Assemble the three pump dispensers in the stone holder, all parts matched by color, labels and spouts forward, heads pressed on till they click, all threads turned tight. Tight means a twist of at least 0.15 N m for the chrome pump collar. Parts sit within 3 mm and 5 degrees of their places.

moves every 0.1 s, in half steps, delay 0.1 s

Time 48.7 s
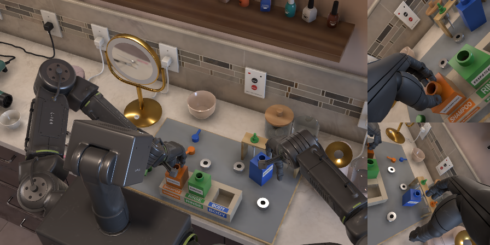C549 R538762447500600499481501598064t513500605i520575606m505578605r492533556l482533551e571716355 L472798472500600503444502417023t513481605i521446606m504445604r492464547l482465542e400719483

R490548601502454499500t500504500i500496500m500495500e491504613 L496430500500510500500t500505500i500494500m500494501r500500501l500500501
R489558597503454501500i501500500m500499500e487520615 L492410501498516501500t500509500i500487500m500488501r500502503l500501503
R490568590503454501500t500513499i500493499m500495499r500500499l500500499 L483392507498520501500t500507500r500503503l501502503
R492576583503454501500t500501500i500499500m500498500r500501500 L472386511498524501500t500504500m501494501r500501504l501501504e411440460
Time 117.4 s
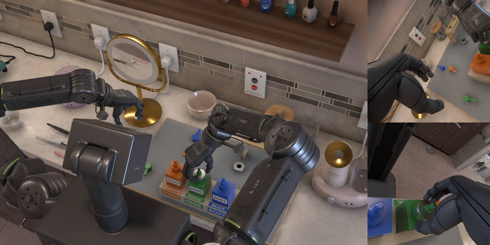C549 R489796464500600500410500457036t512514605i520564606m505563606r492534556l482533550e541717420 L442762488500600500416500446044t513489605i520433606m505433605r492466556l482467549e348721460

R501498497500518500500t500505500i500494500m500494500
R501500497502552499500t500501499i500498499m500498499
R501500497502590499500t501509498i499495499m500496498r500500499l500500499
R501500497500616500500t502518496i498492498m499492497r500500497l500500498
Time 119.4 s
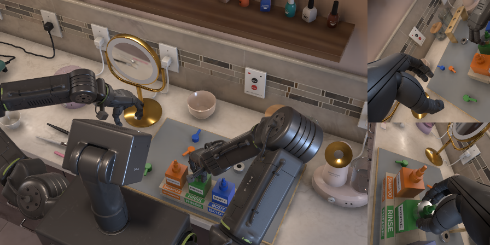C549 R489797464500600499463501593027t512518604i521558605m505558605r492535547l482535543e538697412 L442762488500600500416500446044t513489605i520433606m505433605r492466556l482467549e348721460

R502500495500622500500e508582542
R503500497500626500500
R500500496500626500500e434528556
R499498496501600497500e421496546
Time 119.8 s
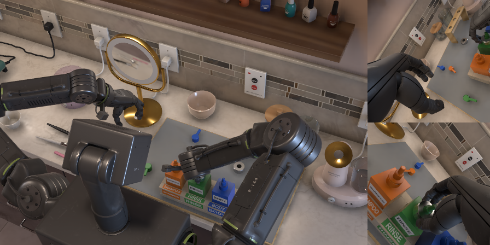C549 R489797464499600500531501595027t512518604i521558605m505558605r491535547l482535543e539708418 L442762488500600500416500446044t513489605i520433606m505433605r492466556l482467549e349720460

R499498496501558497500
hold
hold
hold
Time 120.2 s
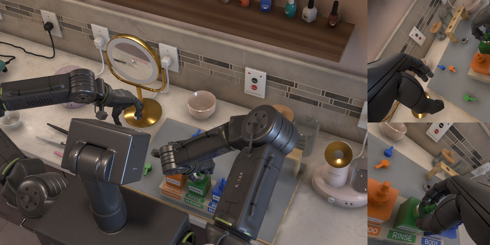C549 R489797464500600500569500572027t512518604i521558605m505558605r491535547l482535543e529708424 L441762488500600500416500446044t513489605i520433606m505433605r492466556l482467549e349720460

hold
hold
hold
R500498500
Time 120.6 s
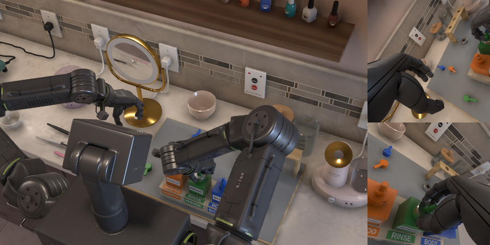C549 R489797464500600500569500572027t512518604i521558605m505558605r491535547l482535543e529708424 L442762488500600500416500446044t513489605i520433606m505433605r492466556l482467549e349721460

hold
hold
hold
Rm500490497r500501500
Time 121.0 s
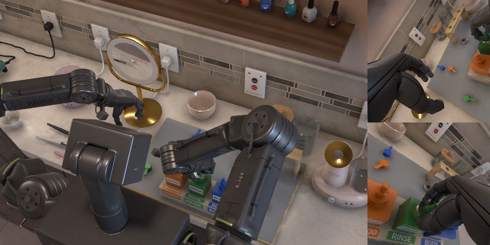C549 R489797464500600500569500572027t512518604i521558605m505558605r491535547l482535543e529708424 L442762488500600500416500446044t513489605i520433606m505433605r492466556l482467549e349720460

R499498498500498500500t501510498i499495499m500495499
R501498497500496500500t500499500i500501500m499500500r500499500
R501498497500494500500m500501500r500499500
R500498496500486500500t500499500i500502500m500502500
R501498497500456500500t500499500i500502500m500502500
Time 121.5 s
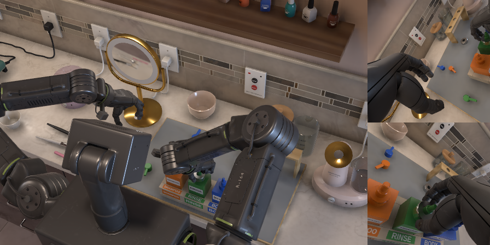C549 R489797464500600500567500574031t512516605i521560606m505560606r491535547l482535543e530708424 L442762488500600500416500446044t513489605i520433606m505433605r492466556l482467549e349720460

R501498497500422500500t500497500i500503500m500503500e560504466
R501500497501398502500t500494500i500507500m500507500r500500502l500499501
R502500495501390502500t500495500i499506500r500499505l501498503
R502498495503388501500t500498500r500499504l501497504e555484448
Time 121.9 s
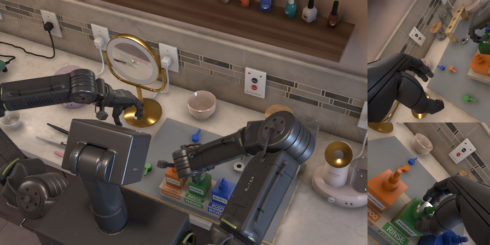C549 R489797464500600499527501596040t512512605i521565606m505565606r492535548l482535544e538708419 L442762488500600500416500446044t513489605i520433606m505433605r492466556l482467549e349721460

R500498496503388501500l500499504e530466456
R499498496500386500500m501500500r500500502l500500503
R499498498500392500500
R501496497501414502500r500500502
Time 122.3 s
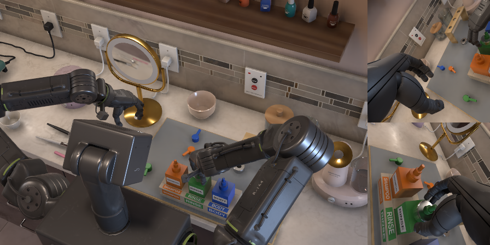C549 R489797464501600500460501592044t512511605i520567606m505568606r492534552l482533548e544703412 L442762488500600500416500446044t513489605i520433606m505433605r492466556l482467549e348721460

R503496497501440502500r500500502l500500501
R502496499501456502500l500500501
R499498498501464502500r500500502e480490510
R499498498500466500500r500500501e492502507
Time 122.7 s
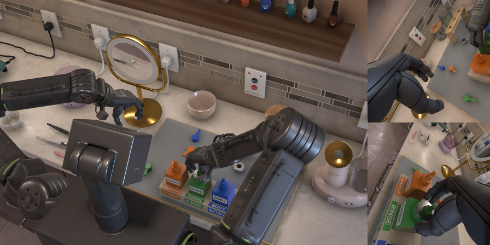C549 R489797464500600500428500570044t512511605i520567606m506567606r492534555l482533549e539697412 L442762488500600500416500446044t513489605i520433606m505433605r492466556l482467549e349721460

R502502495499466498500
R503502497499452498500
R503500497500426500500
R501498497500404500500e513548523
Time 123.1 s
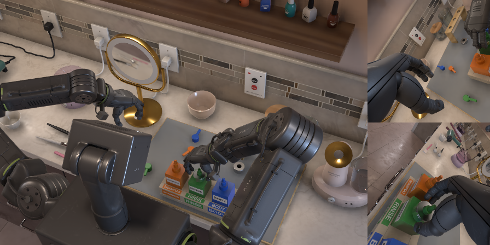C549 R489797464500600500413500549044t512511605i520567606m506567606r492534555l482533550e538698413 L442762488500600500416500446044t513489605i520433606m505433605r492466556l482467549e349721460

R499498498500392500500e519570527
R501500497500390500500e521588531
R505500496500390500500e508592536
R505500496500410500500e497576531
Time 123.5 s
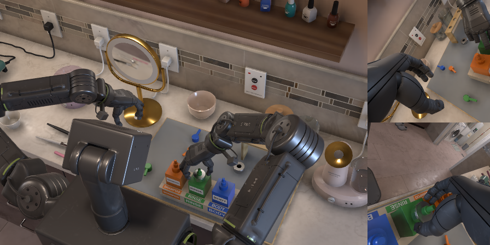C549 R488797464500600500401500486044t512511605i520567606m506567606r492534555l482533550e541708417 L442762488500600500416500446044t513489605i520433606m505433605r492466556l482467549e348721460

R503500497500446500500
hold
hold
hold
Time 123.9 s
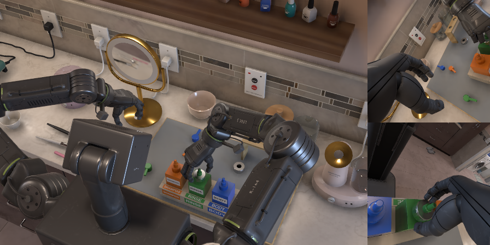C549 R489797464500600500410500455044t512511605i520567606m506567606r492534555l482533550e541717421 L442762488500600500416500446044t513489605i520433606m505433605r492466556l482467549e348721460

hold
R501498497
hold
R502498495
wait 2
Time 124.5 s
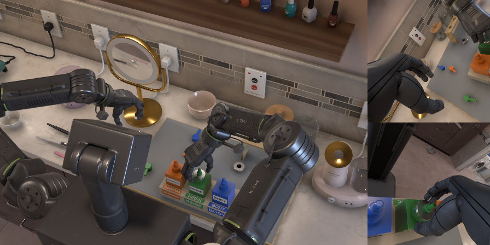C549 R489797464500600500410500456044t512511605i520567606m506567606r492534555l482533550e541717421 L442762488500600500416500446044t513489605i520433606m505433605r492466556l482467549e348721460

hold
hold
R501498497500502500500t500505500i500495500m500494500
R501498497500504500500
Rt500505500i500495500m500494500
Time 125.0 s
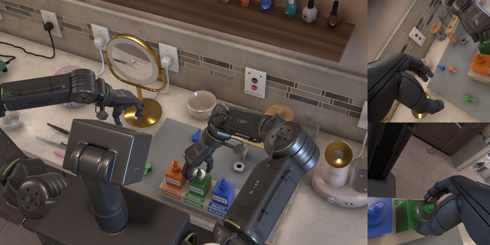C549 R489797464500600500410500456039t512513605i520565606m506565606r492534555l482533550e541717420 L442762488500600500416500446044t513489605i520433606m505433605r492466556l482467549e348721460

R501500497500506500500t500505500i500494500m500494500
R501500497500508500500i500494500m500494500
R501500497500518500500t500504500i500496500m500499500
R501500497500546500500t501507499i499496499m500496498
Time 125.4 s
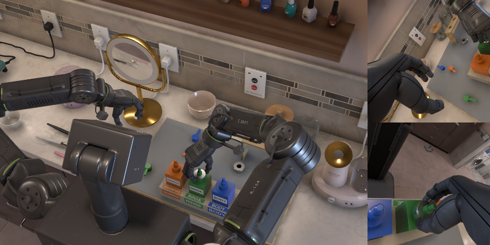C549 R489797464500600500408500460030t512517605i520560606m506560606r492534555l482533550e542717420 L442762488500600500416500446044t513489605i520433606m505433605r492466556l482467549e348721460

R501500497500578500500t502515496i499493498m499492497r500500498l501500498
R503500497500600500500t503522494i499490497m499489496
R503498497500608500500r500500497
R500498496500608500500t502521494i499488497m500488496l500500498
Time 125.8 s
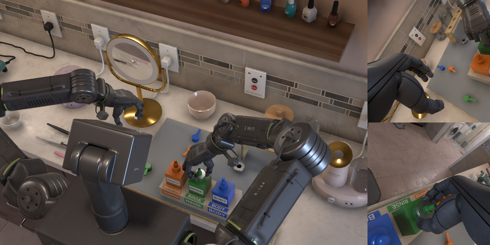C549 R489797464500600500400500506028t512519604i520559605m505559605r492534554l482533548e546712415 L442762488500600500416500446044t513489605i520433606m505433605r492466556l482467549e349721460

R499498496500604500500r500500498
R501498497502582499500r500500498l500500498
R504498499502558499500
R501498497503538501500t503521494r500500498l501501498
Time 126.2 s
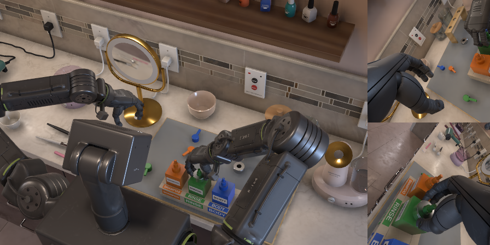C549 R489797464500600500420500559027t512518604i521559605m506559605r492533551l482533546e541700412 L442762488500600500416500446044t513489605i520433606m505433605r492466556l482467549e348721460

R499498498501530502500
R501498497500530500500r500500498l500501498e488490503
R503500497499530498500
R502500495499532498500
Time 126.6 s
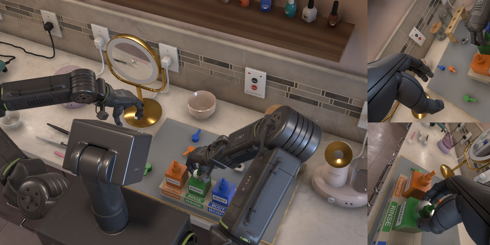C549 R489797464499600500433499574027t512518604i521559605m506559605r492533549l482534544e537696412 L442762488500600500416500446044t513489605i520433606m505433605r492466556l482467549e349721460

R501500497500552500500r500501499l500501499e503504501
R499498498500578500500e515520505
R501500497500582500500e524538508
R502500495499572498500e532548509
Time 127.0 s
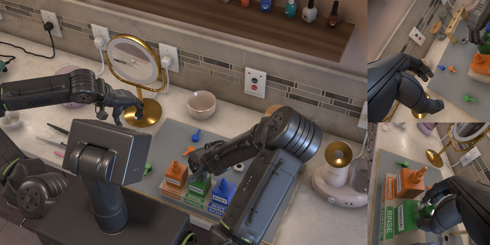C549 R489797464500600500463500593027t512518604i521558605m506558605r492534548l482535543e538696412 L442762488500600500416500446044t513489605i520433606m505433605r492466556l482467549e349721460

R502500495500558500500t504522494i497489497r500501499e530554510
R502498495500554500500e520546512
R503500497500552500500
R501500497502552499500
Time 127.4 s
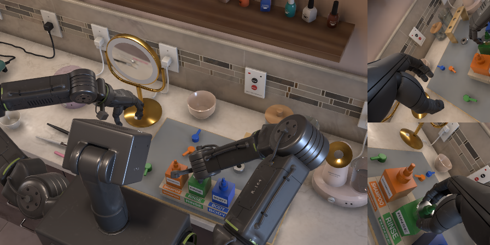C549 R489797464500600500499500600028t511518604i520559605m506559605r492535547l482535543e543705414 L442762488500600500416500446044t513489605i520433606m505433605r492466556l482467549e349721460

R501500497502552499500
R501498497500552500500e465500527
R501500497500542500500t508522494r499501500
R501498497500530500500
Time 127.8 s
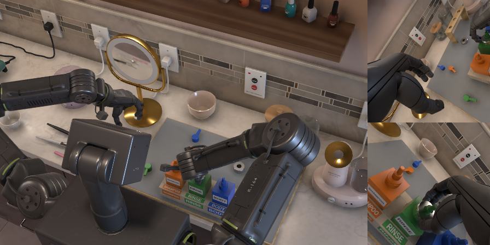C549 R489797464500600500530500595027t508519604i520558605m506559606r492535547l482535543e540708418 L442762488500600500416500446044t513489605i520433606m505433605r492466556l482467549e349721460

R501498497500522500500t512522494e479500513
R501500497500496500500
hold
hold
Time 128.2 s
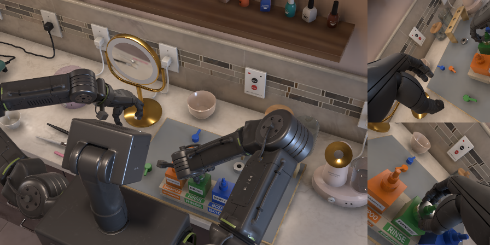C549 R489797464500600500537500593027t509518604i520558605m506559606r491536547l482535543e536707420 L442762488500600500416500446044t513489605i520433606m505433605r492466556l482467549e349720460

Rt512522493
hold
R501498497500504500500
R501498497500512500500e506518504
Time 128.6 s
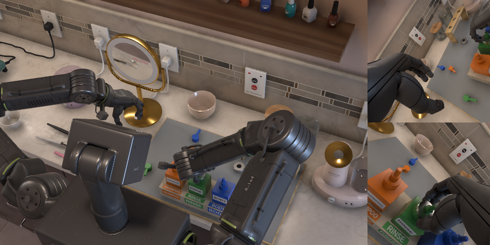C549 R489797464500600500534500594028t512518604i520558605m506559606r491536547l482535543e537707419 L442762488500600500416500446044t513489605i520433606m505433605r492466556l482467549e349720460

R501498497500518500500
R501498497500498500500e497494499
Re495486498
hold
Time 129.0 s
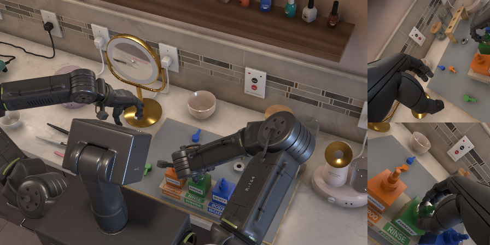C549 R489797464500600500537501593028t513518604i520558605m506559606r491536547l482535543e538708420 L442762488500600500416500446044t513489605i520433606m505433605r492466556l482467549e349720460

hold
hold
R501498497500498500500t505517496i498492498m499491497e506510500
Rt502506499i499497499m500497499e514514497
R501498497500498500500t500499500i500501500m500501500
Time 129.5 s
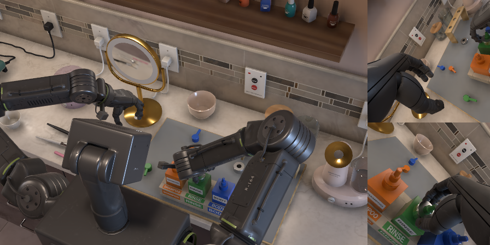C549 R489797464500600500534501594028t513518604i520558605m506559606r491536547l482535543e538707419 L442762488500600500416500446044t513489605i520433606m505433605r492466556l482467549e349720460

R503494497i500501500m500501500e516516496
R500476496t501499500i500502500m500502500e513498490
R503456497t501498500i500502500m500502500e514480481
R515440494502492499500t501495500i500506500m500506500r500499501l500499501e522460463
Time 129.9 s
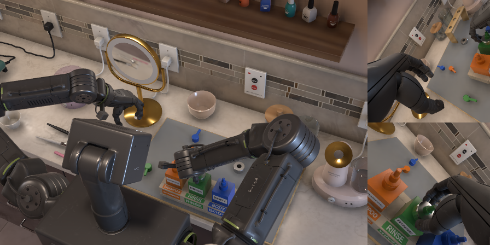C549 R489796464500600499533501594032t513516605i520560605m506561606r491536547l482535543e540709418 L442762488500600500416500446044t513489605i520433606m505433605r492466556l482467549e349720460

R532434489501484502500t500491500i500511500m500510500r500499504e537456442
R560452483500472500500r500499503l500498504
R584474480500464500500t499495500r500499506l500499503
R598496476500458500500l501498503e592520395
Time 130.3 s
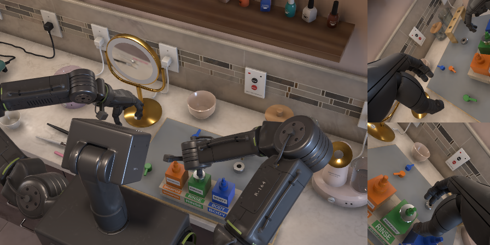C549 R494786463500600500525500597048t513509605i520570605m506570606r491535550l482534544e546702409 L442762488500600500416500446044t513489605i520433606m505433605r492466556l482467549e349720460

R602510475501456502500r500499504l501500504e596552389
R600522476501456502500r500500502l501500503e591568387
R600530476500456500500e574574393
R594542476501456497500l500500501e557570404
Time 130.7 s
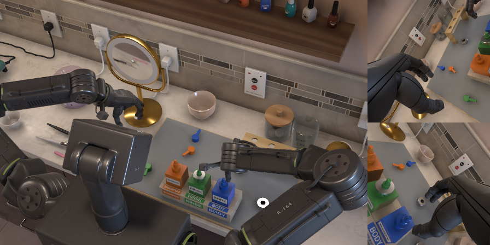C549 R511786459499600500499500600052t513506605i520571605m506571606r491534555l482533549e563709390 L442762488500600500416500446044t513489605i520433606m505433605r492466556l482467549e348721460

R588552478501456497500t500501500e539568424
R578566480502456499500e527564444
R567574484500456500500e518562465
R551578488502458499500e512564480
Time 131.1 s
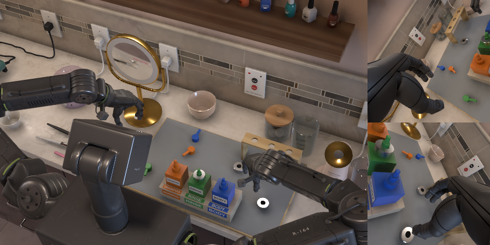C549 R527795455499600500472500596052t513507605i520571605m506571606r491534555l482533550e571721375 L442762488500600500416500446044t513489605i520433606m505433605r492466556l482467549e348720460

R534578493502462499500e507568495
R519566495502470499500e503558503
R507548495501478497500e502542506
R503528497501486497500e500524506
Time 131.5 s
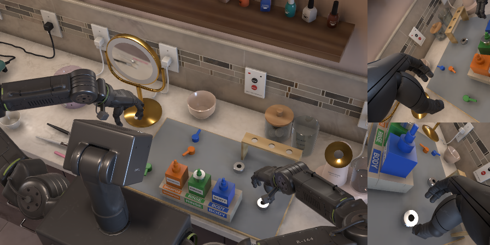C549 R535809454499600500451500587052t513507605i520571605m506571606r491534555l482533550e573732373 L442762488500600500416500446044t513489605i520433606m505433605r492466556l482467549e349721460

Re500510504
hold
hold
hold
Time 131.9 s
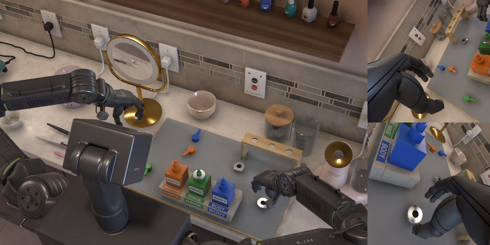C549 R535813454500600500446500584052t513507605i520571605m506571606r491534555l482533550e573735373 L442762488500600500416500446044t513489605i520433606m505433605r492466556l482467549e348720460

hold
hold
R497498497
hold
hold
R497500499
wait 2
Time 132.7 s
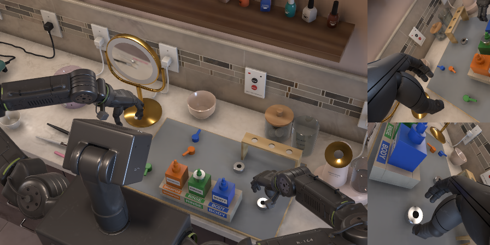C549 R535813454500600500446500584052t513507605i520571605m506571606r491534555l482533550e573735373 L442762488500600500416500446044t513489605i520433606m505433605r492466556l482467549e349720460

R499520498t500503500i500498500m500498499
R498540501t500505500i500497500m500497499
R498552501500498500500t500502500i500498500m500498500
R500548500t500506500i500497500m500497500
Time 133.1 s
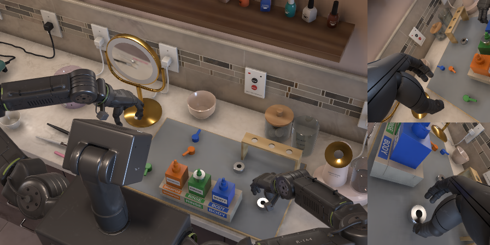C549 R535817454500600500446500584046t513510605i520569605m506569605r491534555l482533550e573737375 L442762488500600500416500446044t513489605i520433606m505433605r492466556l482467549e349720460

R499532498t500499500i500499500m500501500
R499516496i500501500m500501500
Ri500501500
hold
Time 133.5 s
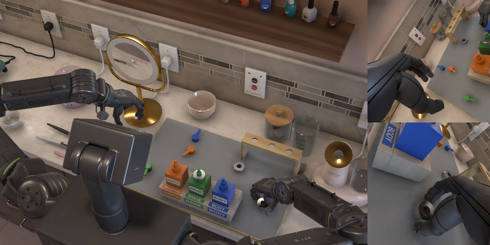C549 R535823454500600500445500584046t513510605i520569605m506569605r491534555l482533550e572740377 L442762488500600500416500446044t513489605i520433606m505433605r492466556l482467549e349720460

hold
Rt500503500i500497500m500497500
Rt500505500i500495500m500495500
Rt500505500i500495500m500495500
R499498498t500505500i500495500m500495500
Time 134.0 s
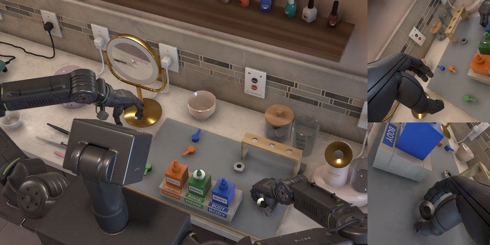C549 R535823454500600500445500584040t513513605i520566605m506566605r491534555l482533550e572740377 L442762488500600500416500446044t513489605i520433606m505433605r492466556l482467549e349720460

Rt500504500i500495500m500495500
Rt500504500i500495500m500495500
Rt500504500i500495500m500495500
Rt500499500i500495500m499500500
